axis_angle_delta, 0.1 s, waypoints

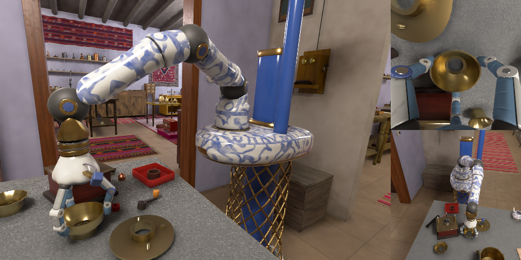R 633 150 836, -1 2 -100, 99 -16 -1, 87, tips 0 -52 147, 44 26 147, -44 26 147. Base. Camera 641 644 1140, -52 -83 -22, -85 53 4

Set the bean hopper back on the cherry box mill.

position: 0.0 -1.1 8.3; rotation: -0.09 0.06 -0.99 6.0; gripper: 7.2; thumb: 0.0 1.5 -0.2; index: -2.2 -1.3 -0.4; middle: 2.2 -1.3 -0.4
base: 0.0 0.0 0.0
